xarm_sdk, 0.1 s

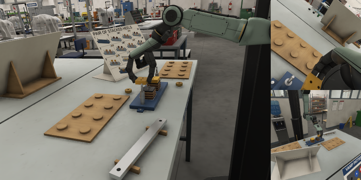R 317 -310 102, 1 0 -100, 63 -78 1, 39, tips 20 27 148, 30 85 150, 8 85 149, -14 52 67. Base. Camera 748 337 368, -48 -79 -38, -84 54 -7
arm.set_servo_cartesian([317.5, -310.3, 102.4, 179.6, -0.6, 39.0])
arm.set_gripper_position(288)
arm.move_thumb(19.9, 27.3, 148.3)
arm.move_index(30.3, 85.5, 149.9)
arm.move_middle(8.0, 85.4, 149.3)
arm.move_ring(-13.5, 51.6, 67.1)
base.move(0.0, 0.0, 0.0)

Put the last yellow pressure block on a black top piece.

arm.set_servo_cartesian([295.6, -305.0, 94.0, 179.9, 0.0, 38.2])
arm.set_gripper_position(178)
arm.move_thumb(21.0, 41.4, 145.3)
arm.move_index(29.8, 77.5, 148.3)
arm.move_middle(7.4, 78.2, 147.4)
arm.move_ring(-13.5, 51.7, 66.8)
